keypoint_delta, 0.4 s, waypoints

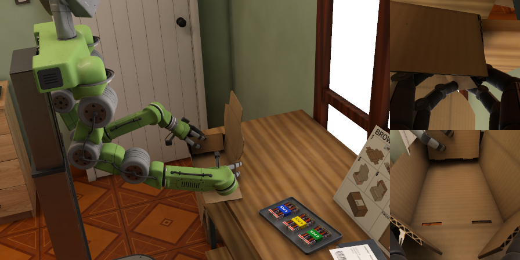R -8 1034 1615, -12 40 91, 99 0 13, 126, tips 18 -94 132, 18 101 129, -18 90 137, -18 -88 137. L -56 998 1804, 72 67 19, -27 1 96, 28, tips 19 26 146, 18 -18 144, -18 -2 144, -18 23 145. Base. Camera 1842, -4 46 89, 100 8 0

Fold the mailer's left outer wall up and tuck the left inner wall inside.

R500498499500503499500501501t500502501i500494505m500499501r500501500 L501500498504499487495500517t500480493i500518493m500523486r500472487
